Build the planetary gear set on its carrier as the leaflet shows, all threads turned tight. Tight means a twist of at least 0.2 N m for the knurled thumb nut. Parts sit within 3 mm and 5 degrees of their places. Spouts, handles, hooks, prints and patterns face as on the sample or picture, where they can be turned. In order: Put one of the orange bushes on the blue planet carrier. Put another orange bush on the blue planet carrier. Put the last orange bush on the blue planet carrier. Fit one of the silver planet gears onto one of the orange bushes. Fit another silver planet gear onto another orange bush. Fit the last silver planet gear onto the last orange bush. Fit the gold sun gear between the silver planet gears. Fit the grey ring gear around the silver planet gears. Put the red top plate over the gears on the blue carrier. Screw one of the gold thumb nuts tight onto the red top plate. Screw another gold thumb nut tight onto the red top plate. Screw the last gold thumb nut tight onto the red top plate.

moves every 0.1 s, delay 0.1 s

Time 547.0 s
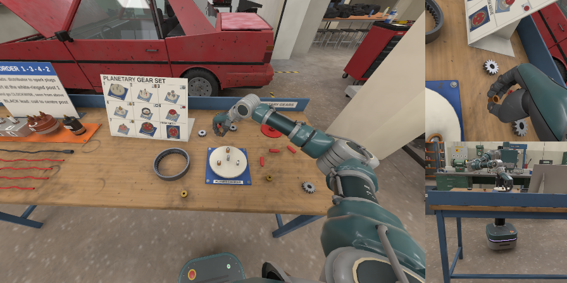C548 R508623374500600500421500562007t515535624i524555625m506559625r490540560l479539554e590579304 E491548

R519476454500504500500t501514496i498494498m500493497r500501498
R520485450500503500500t501515495i498493498m500492497l500501499
R519492448499502499500t502516494i498492497m500491496r499501499l500501499
R518495449499502499500
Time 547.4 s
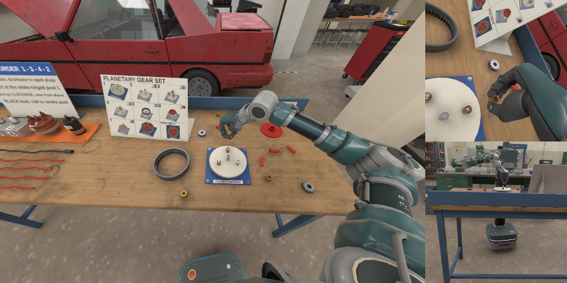C548 R517610355500600501425499567006t515536624i524555625m506559625r490541557l478541552e603573294 E491548

R516499450t502515495r500502499
R513502455499501500500
R508509471
R503515487
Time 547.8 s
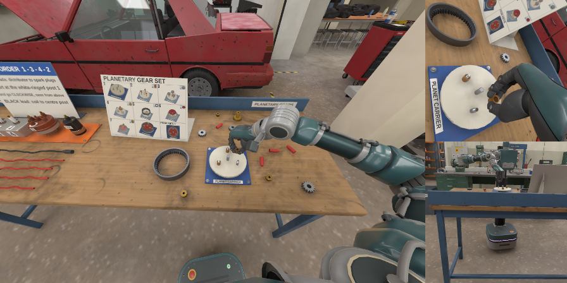C548 R524609335500600501427500568006t515535624i524554625m507559625r490543556l478542551e614567279 E491548

R500512497
R499504499500500500500
hold
hold
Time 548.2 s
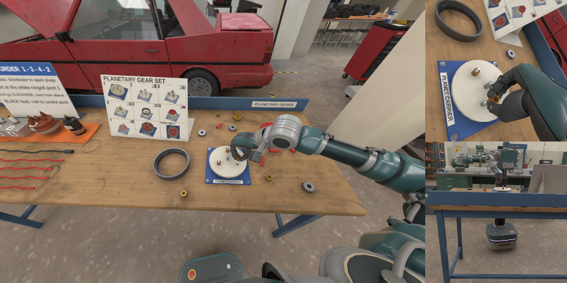C548 R525613332500600500427500568006t515535624i524554625m507559625r490543556l478542551e616567276 E491548

R500505498
R500510498500500499500
R500510499
R499508499
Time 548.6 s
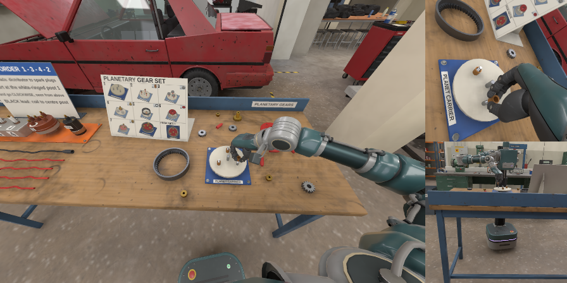C548 R525615332500600500427500568006t515535624i524554625m507559625r490543556l478542551e616568276 E491548

hold
hold
hold
R499505499
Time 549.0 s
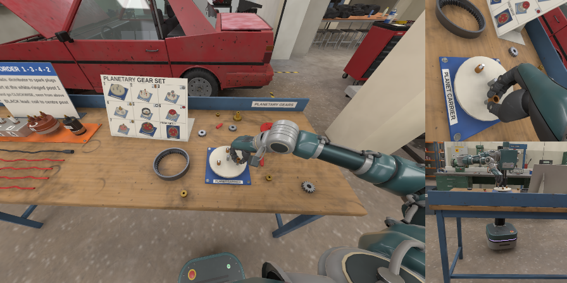C548 R525617332501600500427501568006t515535624i524554625m507559625r490543556l478542551e616568276 E491548

R500511499
R500514499
R500512499t501512496i498495498m499493497
R499508499t500504499i499498499m500497499
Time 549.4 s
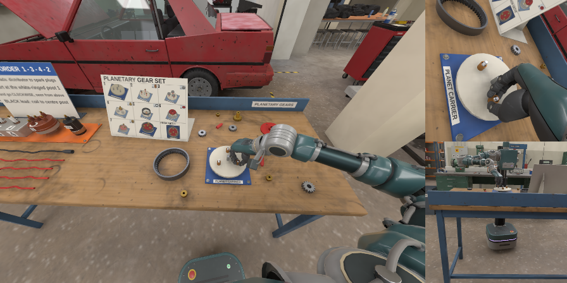C548 R525622332501600500427501568006t515536624i524554625m506559625r490543556l478542551e616569276 E491548

Rt500499500i500500499m500501500
Rt500499500i500501500
Rt500498500i500502500m500502500
Rt500498500i500502500m500502500
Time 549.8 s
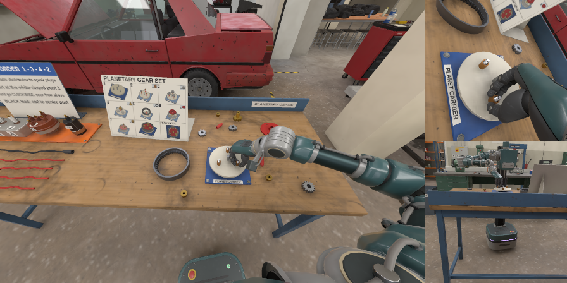C548 R525623332501600500427501568010t515533624i525556625m506561625r490543556l478542551e615570276 E491548

Rt500495500i500507500m500506500r500499501l500499501
Ri500510500r500499502l501498503
Ri499508500m500502500r500498506l501498505
R499499499i499503500r500499504l500499503
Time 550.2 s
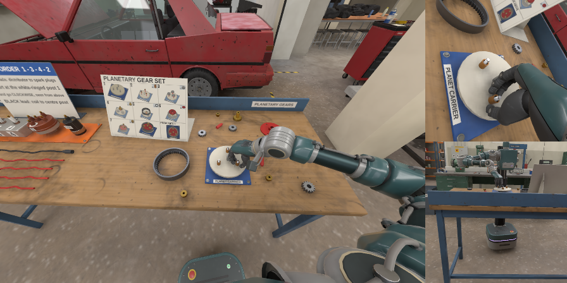C548 R525623332501600500427501568022t515529624i525565625m506566625r490542558l479540553e615570276 E491548

R499497499t500497500i499502500m500501500l500500502
R499489499m500502500r500498503l500500502
R501481498t500497500i500502500m500503500
R511476495500501500500t500493500i500507500m500507500r500499503l500500502
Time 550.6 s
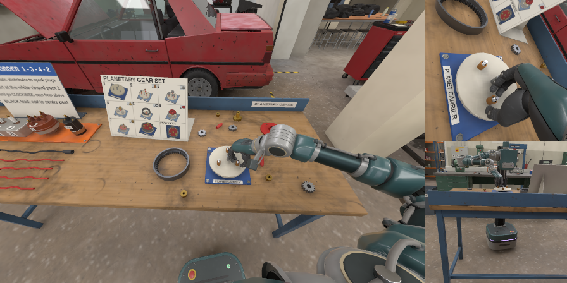C548 R525620332501600500427501568026t515526624i523568625m506568625r491540563l478539557e615570276 E491548

R524476493500502500500t500488500i500512500m500512500l500500502
R537484489500502500500t500486500i500513500m500513500
R546493486500503500500i500509500m500509500r500501501l501500501
R551498485500505500500
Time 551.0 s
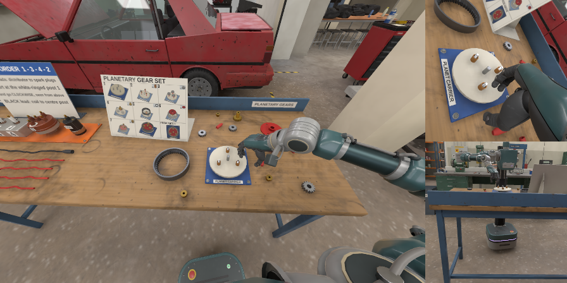C548 R538613329501600500429501570053t515513624i524581625m506581625r491539565l478539559e620560267 E491548

R551498485500507500500e508460447
R551499485500510500500
R550500484500514500500
R550501483500516500500
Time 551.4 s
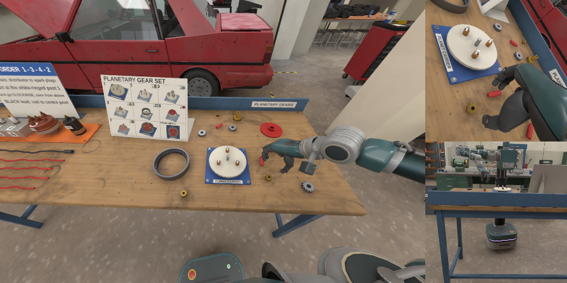C548 R557612324500600500436500577058t515510624i524583625m506583625r491540565l479539559e624544245 E491548

R550501484500514500500
R551501485
R550503485500500500500e494497467
R547506487500496500500e497509474
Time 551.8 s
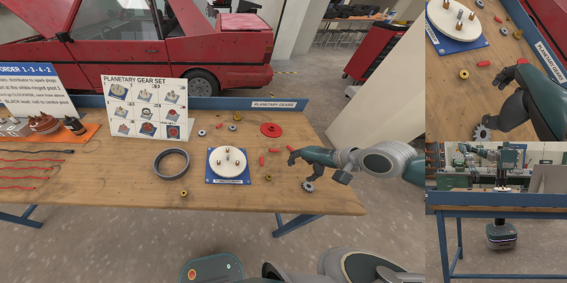C548 R582613317500600500451500587058t515510624i523583625m506583625r491540566l479539559e621531228 E491548

R540511489500495500500
R525515493500496499500
R509516497
R500511500
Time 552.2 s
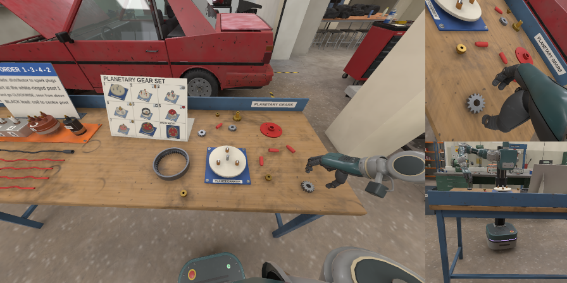C548 R596618313500600500447500585058t515510624i523583625m506583625r491540566l479539559e620535220 E491548

hold
hold
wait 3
R499500501
hold
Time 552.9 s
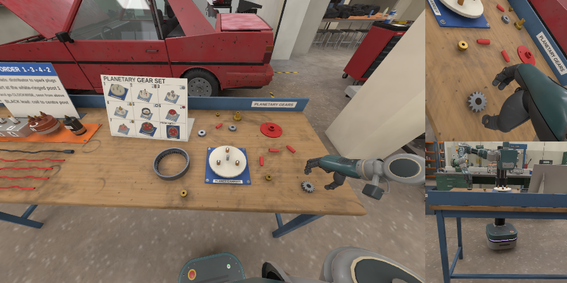C548 R596620313500600500446500584058t515510624i523583625m506583625r491540566l479539559e620536221 E491548

hold
hold
R496508498
R494517497
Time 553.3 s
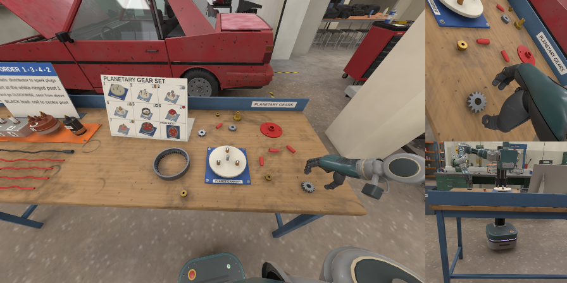C548 R596620313500600500446500584058t515510624i523583625m506583625r491540566l479539559e621536221 E491548

R494522497
R495523498t500504500i500497500m500497500
R497521498t500506500i500495500m500495500
R498516499t500506500i500495500m500495500
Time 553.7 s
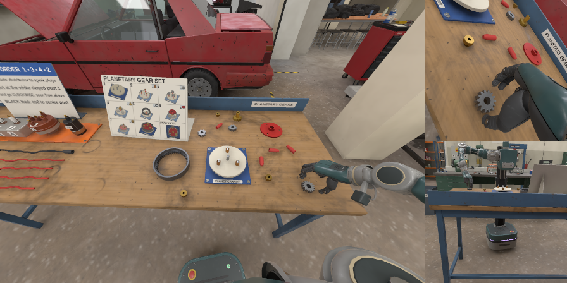C548 R595629312500600500446500584057t515511624i523583625m506583625r491540566l479539559e622537224 E491548

R498509500t500505500i500495500m500495500
Rt500504500i500495500m500495500
Rt500504500i500496500m500495500
Rt500499500i500501500m500495500
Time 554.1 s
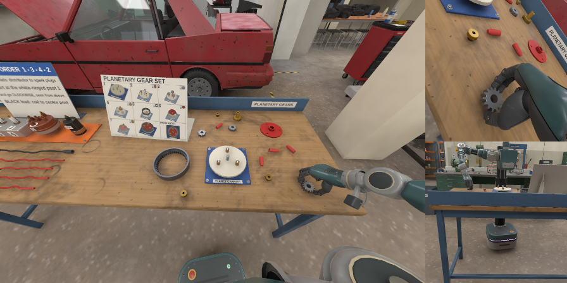C548 R594633312500600500446500584044t515517624i523577625m506577625r491540566l479539559e622538226 E491548

Ri500501500m500495500
Rt500504500i500498500m500499500
Rt501511499i500494500m500497499r499501498l500500499
Rt501517497i499492499m500494498r500500497l500500497
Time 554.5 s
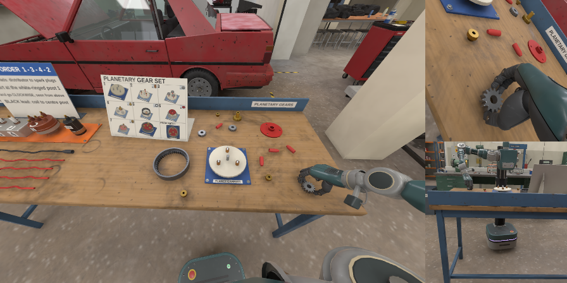C548 R594633312500600500446500584042t515517624i524576625m506572626r491540566l479539559e622538226 E491548

Rt501517496i499492498m500492497r500500497
Rt501518496i499490498m500490497r500500497l501500497
R499497500r500500497
R499488499r500500497l500501498
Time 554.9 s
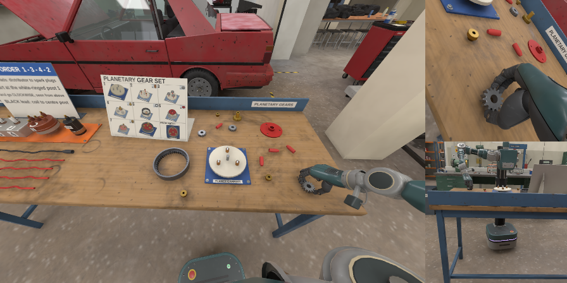C548 R594633312500600500446500584038t515520624i524574625m507571625r490540562l479539556e622538226 E491548

R497478500r500500497l500500498
R490472503500497500500
R482471509500494500500r500501498l500501498
R468477518500488500500
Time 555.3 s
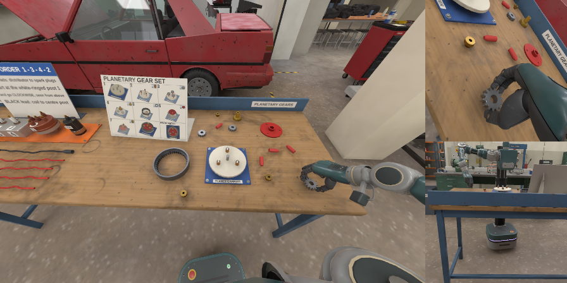C548 R594627312500600500446500584037t515520624i524574625m507571625r491540559l479540554e621536224 E491548

R456485524500483500500
R450490527500481500500r499501499l500501499
R449491527500481500500
R449490525500485500500
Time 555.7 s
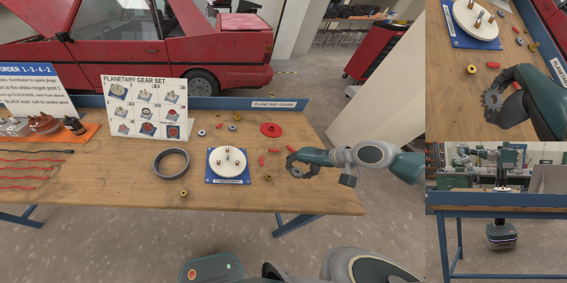C548 R579619320500600500431500572037t515520624i524574625m507571625r491541557l479541552e624541235 E491548

R448490524500489500500r500501499
R447490522500491500500
R447489522500492501500
R448489522501497501500
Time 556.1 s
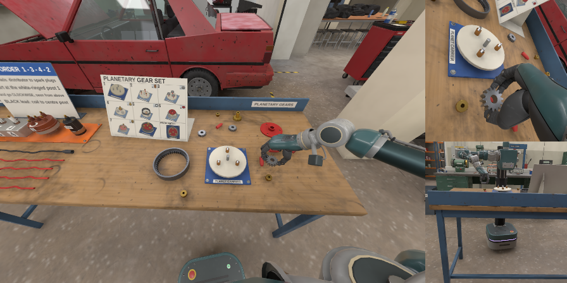C548 R555615332500600500416501555037t515520624i524574625m507571625r490542556l478542551e623552255 E491548

R448489522501504500500
R449488522500509500500e480517547
R449489523500511500500e477512547
R453492522501512500500e473513544
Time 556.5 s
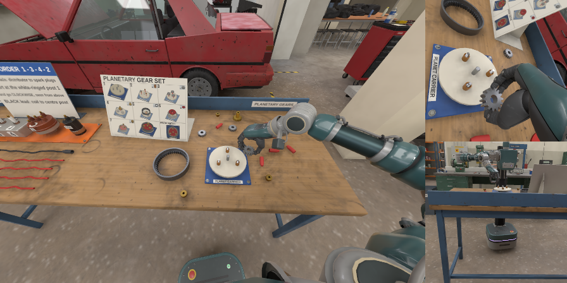C548 R536611340500600500417500555037t515520624i524574625m507571625r490542556l478542551e616562276 E491548

R458497518501512500500e474513537
R473507511500508501500
R488514504
R498511500
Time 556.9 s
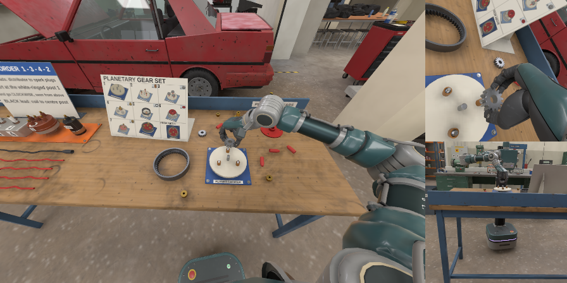C548 R517610349500600500427500569037t515520624i524574625m507571625r490542556l478542551e606567291 E491548

hold
hold
hold
hold
hold
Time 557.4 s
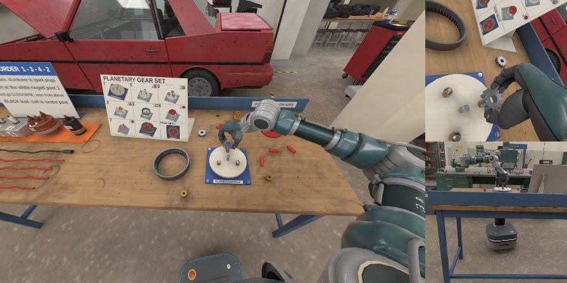C548 R516613350500600500428500569037t515520624i524574625m507571625r490542556l478542551e606568292 E491548

hold
R499499498
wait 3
R500505499
R500511499
R500513499500500499500
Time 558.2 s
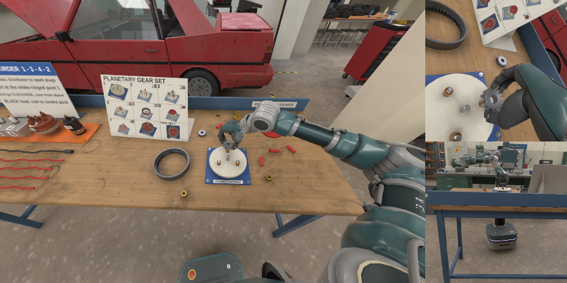C548 R516615349500600500428500569037t515520624i524574625m507571625r490542556l478542551e606569291 E491548

R499511499
R499509499
R499507499
hold
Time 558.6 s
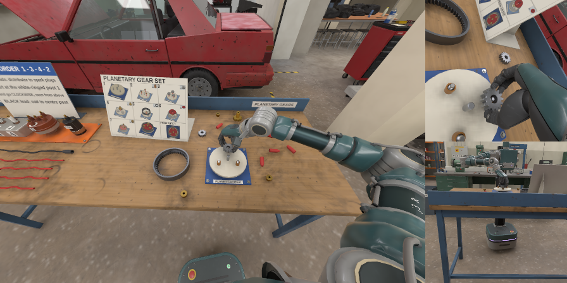C548 R517619349500600500427500569037t515520624i524574625m507571625r490542556l478542551e606570291 E491548

hold
hold
R499502499
R500506499
R500507499
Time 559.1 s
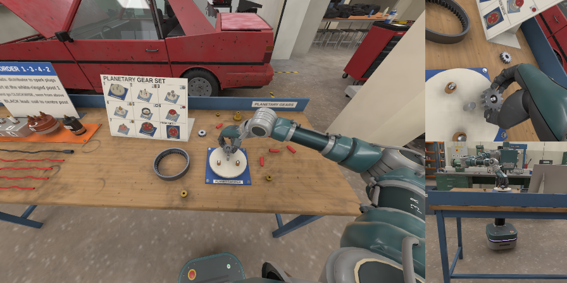C548 R516620350500600500428500569037t515520624i524574625m507571625r490542556l478542551e606571291 E491548

R499506499t502513498i499493499m499494499r500501500
R499504499t500504500i500497500m500498500r500501500
Rt500499500i500501500m500501500r500499500
Rt500499500r500499500
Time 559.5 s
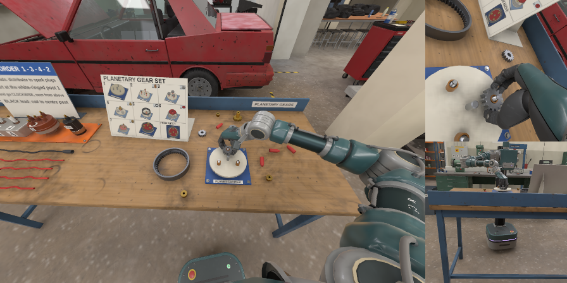C548 R516623350500600500428500569038t515519625i524574625m506571625r490543556l478542551e605572291 E491548

Rt500499500i500502500m500502500
Rt500498500i500502500m500502500
Rt500495500i500505500m500508500r500500501l500499501
Rt500495500r500498503l500498504
Rr500499506l500499503
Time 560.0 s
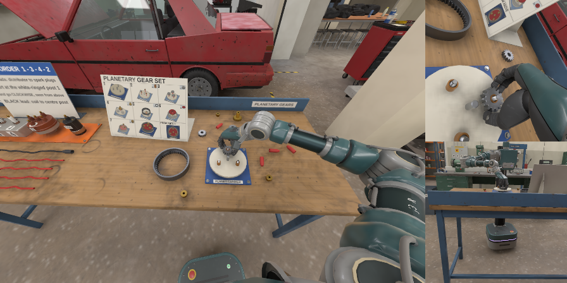C548 R517623350500600500428500569044t515517625i524577625m507574626r490542556l478542551e605572291 E491548

Rt500499500r500499504l501499505
R499498499t500499500i500502500m500502500l501499504
R499490498t500498500m500502500r500500502l501499504
R498481500i500502500m500502500r500500502l500500502
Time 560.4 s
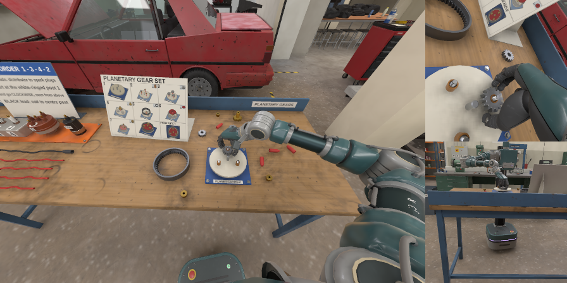C548 R517623350500600500428500569053t515512625i524581625m507581626r490540562l479540556e605572291 E491548

R492476508500502500500r500500502
R484477518500505500500r500500502l500500501
R476486528500508500500r500500502
R470495536500509500500e468502531
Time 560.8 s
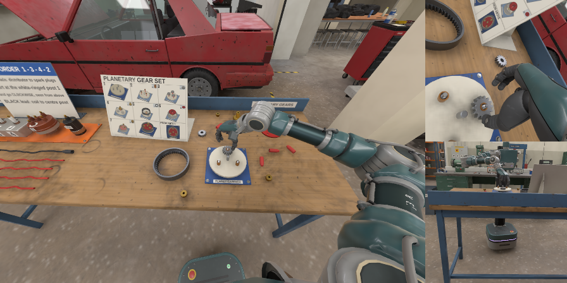C548 R513615354500600500430500571057t515511625i524583625m507583625r490540564l479539559e602571296 E491548

R467499540500510500500
R466500540501510500500
R467500539501510500500
R468500539501511500500
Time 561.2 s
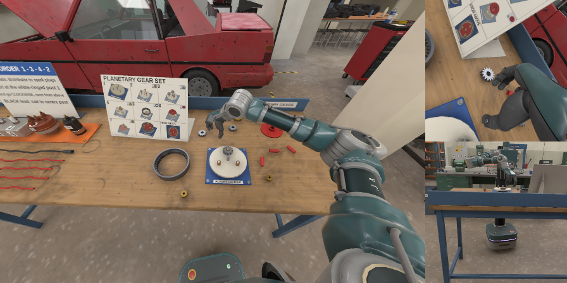C548 R500614370500600499440501580057t515511625i524583625m507583625r490540566l479539560e586572308 E491548

R470505536501510500500
R474510530501508500500
R484514519501505500500
R494515508
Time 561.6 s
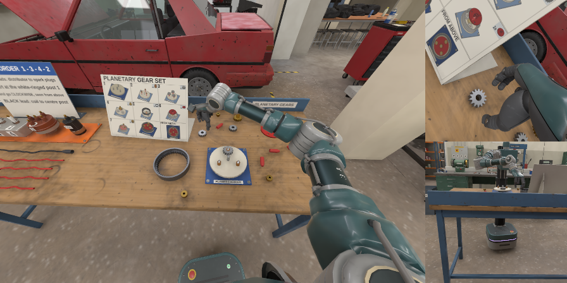C548 R488616385500600499452501588057t515511625i524583625m507583625r490540566l479539560e569574317 E491548

R499511500
hold
hold
hold
